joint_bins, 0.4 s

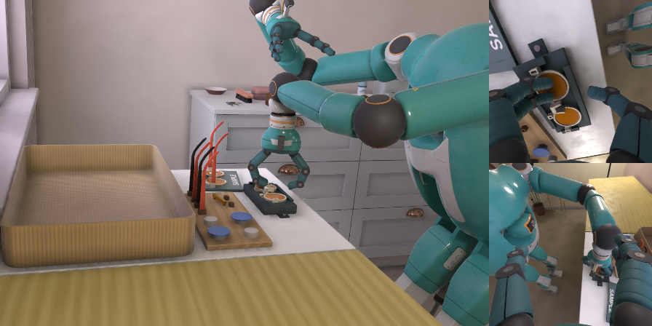R joints 64 63 -2 107 134 -90 51, 401 -150 334, -24 87 -44, 97 24 -5, 126, tips 0 -75 146, 12 74 147, -12 74 147. L joints 94 25 -66 86 -106 94 -120, 472 -43 26, 0 1 -100, -95 32 1, 46, tips 0 32 130, 12 -31 130, -12 -31 130. Torso joints 415. Base. Camera 857 1116 432, -24 -93 -28, -97 23 7

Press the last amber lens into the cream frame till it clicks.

129 128 128 127 128 128 128 255 128 128 128 128 128 128 128 128 128 124 126 124 125 123 122 126 93 128 128 128 128 129 128 128 128 128 128 128 128 128
